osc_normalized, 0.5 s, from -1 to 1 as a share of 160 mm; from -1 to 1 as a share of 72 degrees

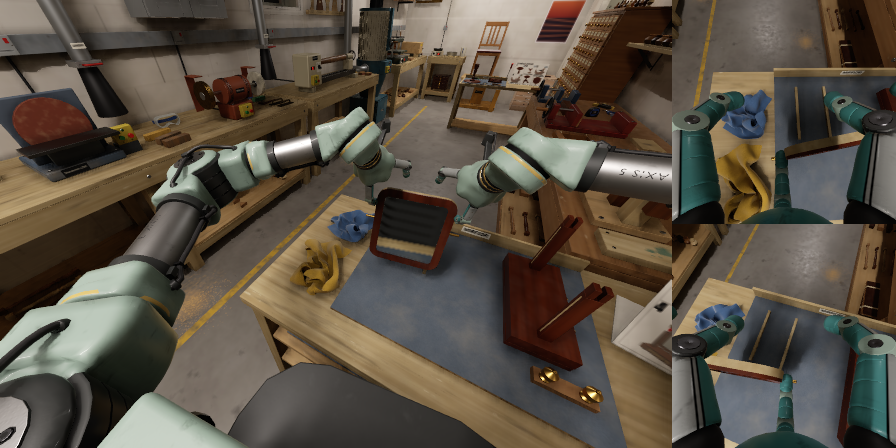R 668 -73 286, 70 15 -70, -20 -90 -39, 100, tips 0 -58 147, 50 29 147, -48 32 146. L 669 116 286, 69 -16 -70, 19 -90 39, 100, tips 0 58 146, 50 -29 147, -49 -33 146. Base. Head 21 40. Camera 108 34 604, 71 28 -65, 36 -93 0

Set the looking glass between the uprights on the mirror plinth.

[0.004, 0.003, -0.003, 0.000, 0.000, 0.000, -0.40, 0.000, 0.000, 0.000, 0.000, 0.000, 0.000, -0.012, -0.012, -0.004, 0.004, 0.003, -0.003, 0.002, -0.001, 0.000, -0.40, 0.000, 0.000, 0.000, 0.000, 0.000, 0.000, -0.006, 0.013, -0.002, -0.190, -0.836, 0.223, 0.000, 0.000]
